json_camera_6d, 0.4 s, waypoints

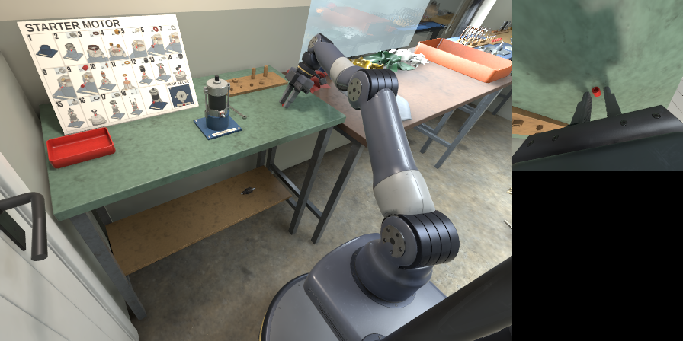R 110 -262 995, -50 74 45, 39 66 -65, 25. Base. Camera 1353, 9 -72 -69
{"arm": {"position": [0.110, -0.262, 0.995], "rotation": [0.771, 0.154, 0.618, 0.389, 0.655, -0.648], "gripper": 0.025}, "base": [0.000, 0.000, 0.000]}

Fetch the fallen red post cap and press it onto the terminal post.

{"arm": {"position": [0.108, -0.261, 0.995], "rotation": [0.902, -0.127, 0.412, 0.388, 0.658, -0.645], "gripper": 0.025}, "base": [0.000, 0.000, 0.000]}
